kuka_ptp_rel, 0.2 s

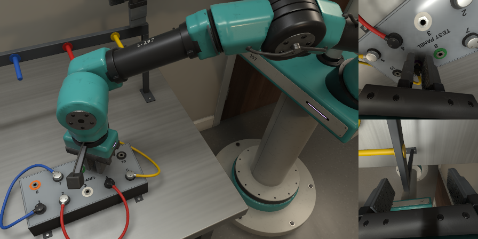R joints -14 26 102 -23 59 27, 595 -217 262, 0 0 -100, 0 -100 0, 94. L joints -19 70 52 -20 66 69, 798 7 68, 0 -1 -100, 64 -77 1, 17. Camera 898 411 679, -40 -51 -76, -83 55 6

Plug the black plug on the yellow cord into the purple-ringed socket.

L: PTP_REL {A1 -0.01, A2 -0.43, A3 1.32, A4 -0.59, A5 -0.87, A6 7.71}
L: GRIP(0.3)
